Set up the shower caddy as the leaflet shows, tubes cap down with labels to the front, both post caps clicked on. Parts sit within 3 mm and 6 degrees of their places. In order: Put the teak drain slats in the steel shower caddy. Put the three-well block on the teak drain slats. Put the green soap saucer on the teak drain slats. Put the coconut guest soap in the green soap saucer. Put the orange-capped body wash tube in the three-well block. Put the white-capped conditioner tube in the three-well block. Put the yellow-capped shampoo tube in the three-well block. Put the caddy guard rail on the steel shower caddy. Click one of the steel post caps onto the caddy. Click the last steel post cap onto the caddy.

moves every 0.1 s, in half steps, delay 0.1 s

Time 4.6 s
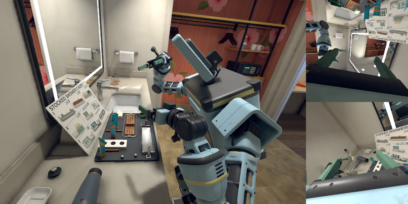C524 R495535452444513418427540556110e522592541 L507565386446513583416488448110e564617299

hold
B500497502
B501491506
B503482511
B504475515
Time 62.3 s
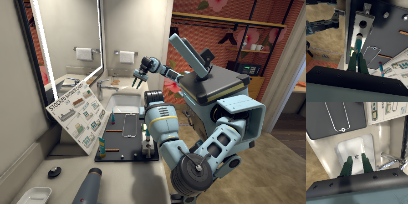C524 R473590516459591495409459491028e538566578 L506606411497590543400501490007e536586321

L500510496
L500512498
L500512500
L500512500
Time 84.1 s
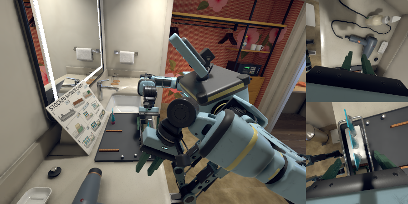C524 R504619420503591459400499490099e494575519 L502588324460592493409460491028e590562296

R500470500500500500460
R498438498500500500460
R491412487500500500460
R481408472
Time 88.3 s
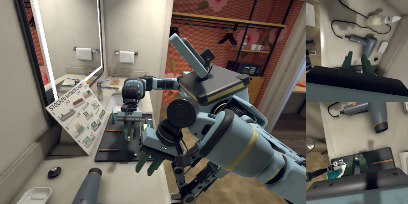C524 R485606384503589455400499491015e495570483 L502588324460592493409460491028e590562296

R612512519
R596538515500500498500
R557552509
R520552502
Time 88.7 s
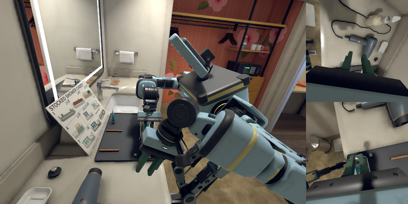C524 R507612388504589454400499491015e494570488 L502588325460592493409460491028e590562296

R500534500
hold
hold
R500500500
hold
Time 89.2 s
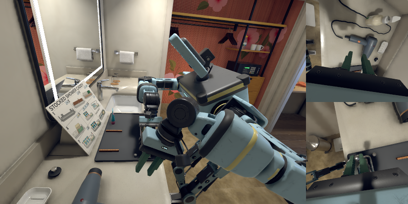C524 R508616388504589455400500491015e494573489 L502588324460592493409460491028e590562296

hold
R500502502
R500506502
R500510502500498500500
R502510500
R500512500
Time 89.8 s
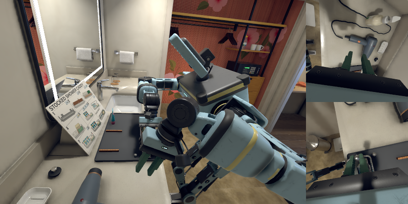C524 R507617388504589455400500490015e494574489 L502588325460592493409460491028e590562296

R500512500
R500512500
R500510500
R500510500
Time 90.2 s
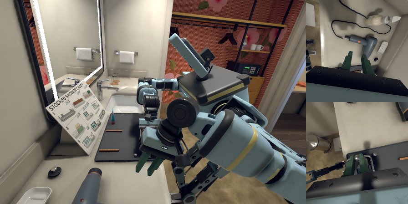C524 R507620388504589455401500490015e494575489 L502588324460592493409460491028e590562296

R500510500
R500512500
R500518500
R500522500
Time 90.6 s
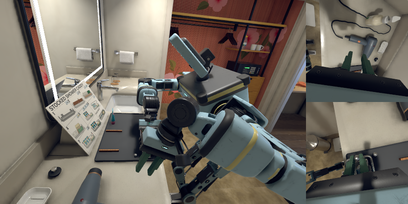C524 R507621388504589454401499490015e494576489 L502588325460591493409460491028e590562296

R500500500500500500500
R500500500502500500500
hold
hold
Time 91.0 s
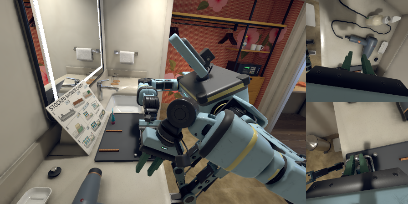C524 R507621388504589454401499490015e494576489 L502589324460592493409460491028e590562296

hold
hold
R502500500502500500500
hold
hold
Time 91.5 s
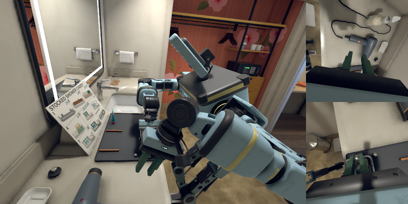C524 R507621388504589454401499490015e494576489 L502588324460592493409460491028e590562296

R502500500500500500514
hold
hold
hold
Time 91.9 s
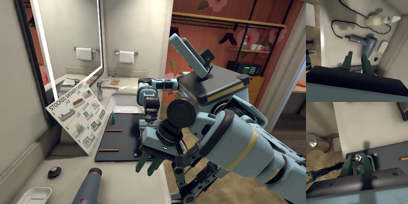C524 R508621388504589454401499490029e494576489 L502588324460592493409460491028e590562296

hold
hold
R498498500500500500478
hold
R500500500
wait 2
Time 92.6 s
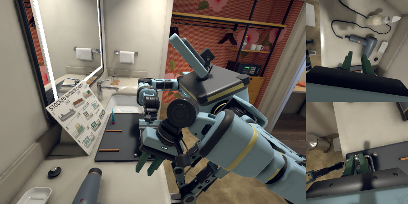C524 R507621388504589455401499490015e494576489 L502588324460592493409460491028e590562296

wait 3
R500500500
R500498500
hold
hold
R502498500500500500514
hold
hold
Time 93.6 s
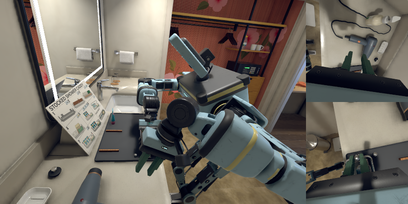C524 R508621388504589455401499490024e494576489 L502588324460592493409460491028e590562296

hold
R498500500
hold
hold
hold
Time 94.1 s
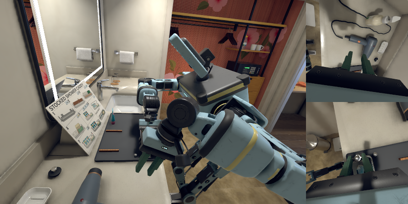C524 R508621388504589455401499490029e494575489 L502588324460592493409460491028e590562296

R500472500500500500497
R500440500
R496412500502492500500
R488406499504480502500
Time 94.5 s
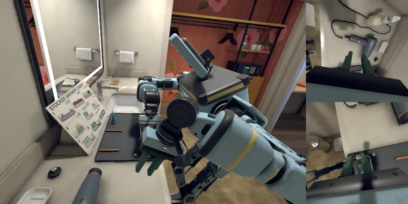C524 R507612388504589455401499489026e494572489 L502588325460592493409460491028e590562296

R476440498508460503500
R466488497511442505500
R460518498508434503500
R460532500506434501500
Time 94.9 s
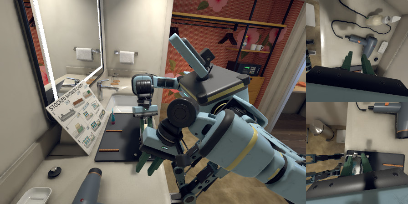C524 R502602387516592464410499457026e495566484 L502588324460592493409460491028e590562296

R462542500502434500500
R462548498500434498500
R464562499498438498500
R470572499498448496500
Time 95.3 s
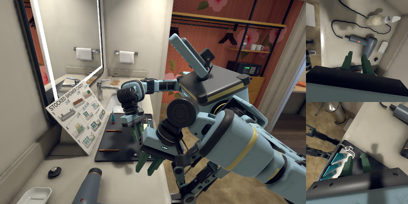C524 R493611387532592478442501419026e498572474 L502588325460592493409460491028e590562296

R482570500498470498500
R494556501
R498532502
R500512502500500500500
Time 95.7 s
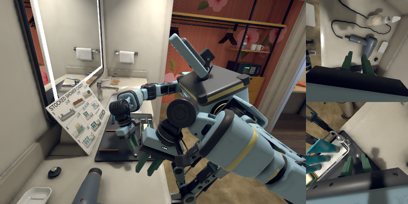C524 R490625387538591483458501409026e501579467 L502588325460592493409460491028e590562296

hold
R500500498
hold
hold
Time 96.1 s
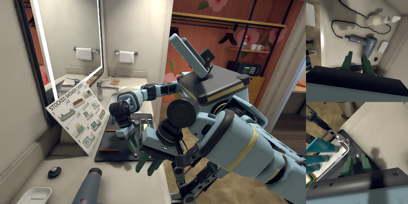C524 R490626387538591483458501409026e501580466 L502588324460592493409460491028e590562296

hold
R500518500500500502500
R500534500
R500542500
R500538498
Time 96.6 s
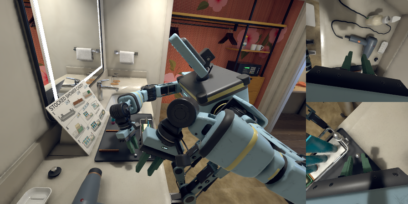C524 R490629387537591483458500409026e502581467 L502588324460592493409460491028e590562296

R500526498
R500514500
R500506502
hold
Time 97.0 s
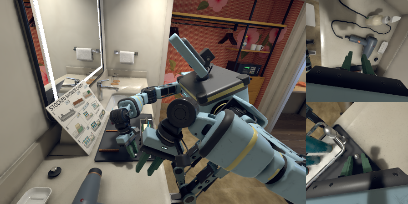C524 R490635387537591483458500409026e502585466 L502588324460592493409460491028e590562296

R500500500
hold
R500500500500500500481
hold
hold
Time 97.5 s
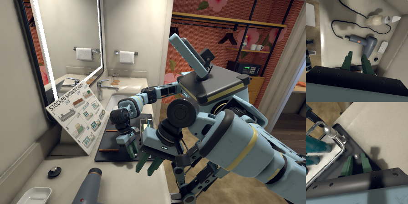C524 R490636387537591483458500409022e502585466 L502588324460592493409460491028e590562296

hold
hold
hold
R500470498
R500436500
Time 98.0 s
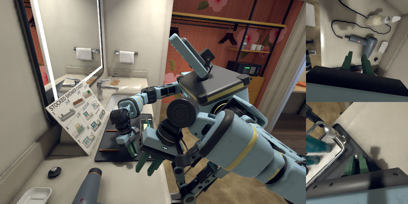C524 R490635387537591483458501409014e502585466 L502589324460592493409460491028e590562296

R500404502
R503390512500502500500
R508406541500508500500
R511434573502516500500
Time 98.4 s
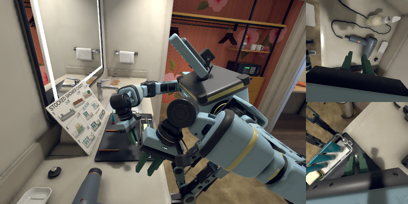C524 R490614389536592483457500410014e500575468 L502588324460591493409460491028e590562296

R511458595502520500500
R514478609500522500500
R517492619500526498500
R518500621502526498500e495508639
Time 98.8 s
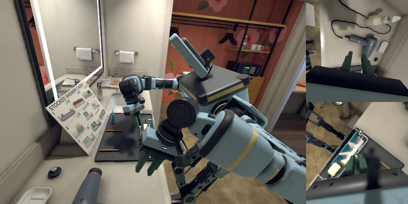C524 R493606411531592477443499418014e493573492 L502589324460592493409460491028e590562296

R518506623502526498500e509506640
R518510625500526498500
R518514625500526498500
R518518623500526496500
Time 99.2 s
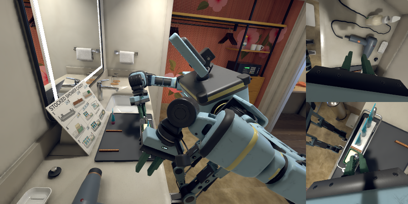C524 R497607437526592471428499431014e495575523 L502588324460591493409460491028e590562296

R515524599500522496500
R510536561500512498500
R502534526500506498500
R501518508
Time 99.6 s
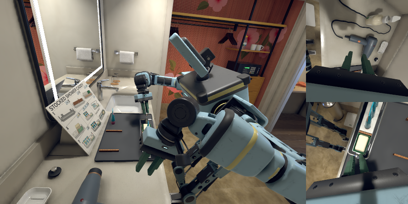C524 R500613455524591467419500441014e504579546 L502588325460591493409460491028e590562296

R500506502502500500500
hold
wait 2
R500502500
R502504502
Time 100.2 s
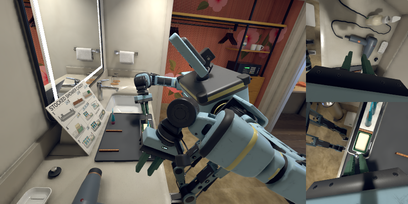C524 R500614456524592468419500442014e505580547 L502588324460592493409460491028e590562296

R502508502
R502510500
R500512500
R500512500
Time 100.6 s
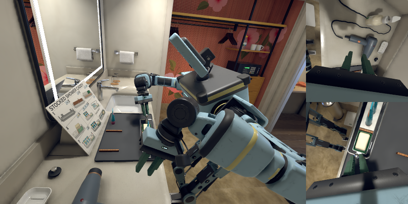C524 R500616456524592468419500442014e505581547 L502588325460592493409460491028e590562296

R500512500
R500512500
R500512500
R500510500
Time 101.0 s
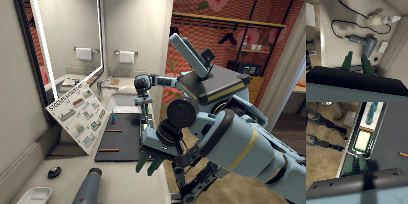C524 R500619456524591468419501441014e505582547 L502588324460592493409460491028e590562296

R500510500
R500514500
R500518500500500500500
R500522502e503502506
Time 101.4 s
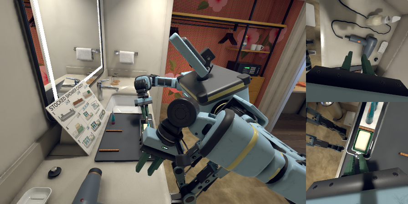C524 R500620456524591467419500441014e506583548 L502588325460591493409460491028e590562296

R500500500e498498496
hold
hold
hold
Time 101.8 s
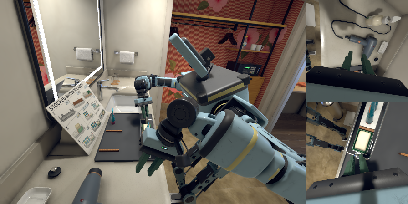C524 R500620456524591467419500441014e506583548 L502589324460592493409460491028e590562296

hold
hold
R500498500
hold
R500496500
hold
hold
R500500500
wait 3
R500500500500500500514
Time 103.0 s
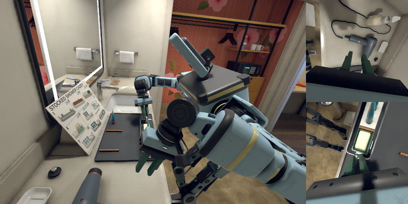C524 R500620456524591467419500441014e506583547 L502588325460591493409460491028e590562296

hold
hold
hold
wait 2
R499474506500500500532
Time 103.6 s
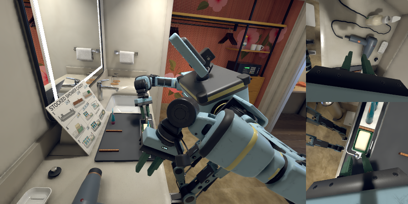C524 R500620456524591467419500441028e506583547 L502588324460592493409460491028e590562296

R498446516
R494426539
R490420559
R489420571
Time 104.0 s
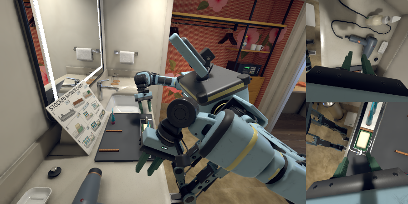C524 R500610460524591467419500441060e507578550 L502589324460592493409460491028e590562296

R489422573
R487422574
R487426572e531464535
R491446557e525474526
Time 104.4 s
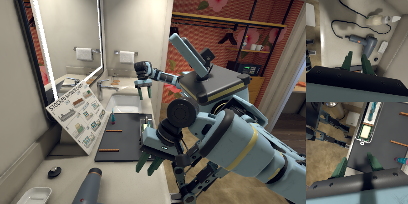C524 R497590478524591467419500442060e515569561 L502588324460592493409460491028e590562296

R494468539
R496486518
hold
R500500500
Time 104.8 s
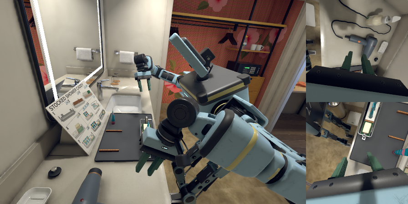C524 R496584485524591467419500441060e517568563 L502588325460592493409460491028e590562296

hold
hold
hold
hold
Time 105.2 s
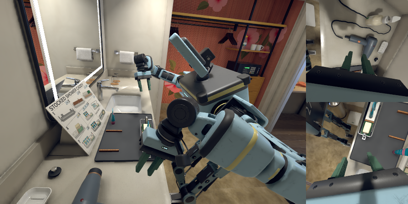C524 R496584485524591467419500441060e517568563 L502588325460592493409460491028e590562296

hold
hold
hold
